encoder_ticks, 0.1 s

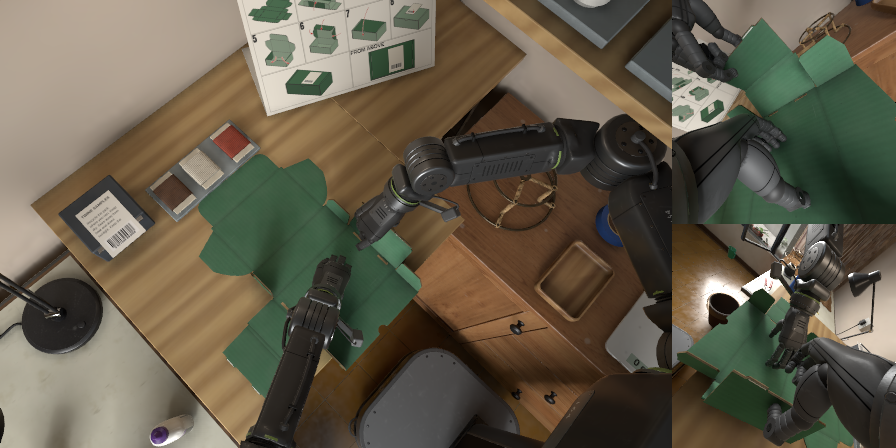R joints 87 41 -94 93 104 -58 -35, 520 -97 109, -1 -10 -99, 14 98 -10, 29, tips 12 7 91, 14 61 92, 6 36 62, -8 34 54, -18 33 49. L joints 84 30 -109 93 85 -30 -4, 515 12 14, 3 0 -100, -37 93 -1, 67, tips 12 2 104, 18 -78 105, 3 -77 105, -11 -79 102, -23 -80 90. Torso joints 798. Base. Camera 442 169 943, 17 -26 -95, -72 -69 6
3038,2511,983,3108,3236,1389,1648,29,12,7,91,14,61,92,6,36,62,-8,34,54,-18,33,49,3008,2388,802,3107,3014,1702,2000,67,12,2,104,18,-78,105,3,-77,105,-11,-79,102,-23,-80,90,798,0,0,2048

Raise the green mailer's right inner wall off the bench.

3038,2509,984,3102,3239,1387,1645,27,14,8,89,13,61,92,6,36,62,-8,34,55,-18,33,50,2996,2384,798,3094,3016,1708,1991,65,13,-1,105,18,-78,105,3,-77,106,-11,-79,102,-23,-81,89,797,0,0,2048
